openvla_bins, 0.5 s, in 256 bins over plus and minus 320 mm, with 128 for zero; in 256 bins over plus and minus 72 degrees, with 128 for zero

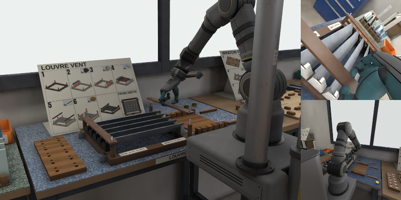R 73 24 1110, 1 96 27, -86 15 -49, 13, tips 14 21 91, 15 55 92, 5 38 53. Base. Camera 421, -1 -96 -26

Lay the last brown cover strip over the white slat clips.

129 130 128 134 127 129 0 128 128 128 128 128 128 128 128 128 128 128 128
